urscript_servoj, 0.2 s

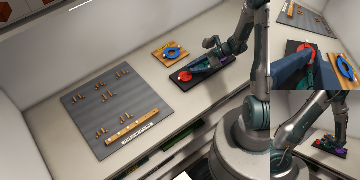R joints 40 39 127 76 64 2, 473 -86 69, 48 73 -48, 88 -43 22, 9. Torso joints 145. Base. Camera -142 602 1074, 54 -30 -78, -60 -79 -11
servoj([0.6906, 0.6774, 2.2090, 1.3297, 1.1101, 0.0271])
rq_move(228)
set_torso([0.145])
set_base([0.000, 0.000, 0.0000])

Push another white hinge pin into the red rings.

servoj([0.6891, 0.6881, 2.2066, 1.3347, 1.1077, 0.0189])
rq_move(235)
set_base([0.000, 0.000, 0.0003])
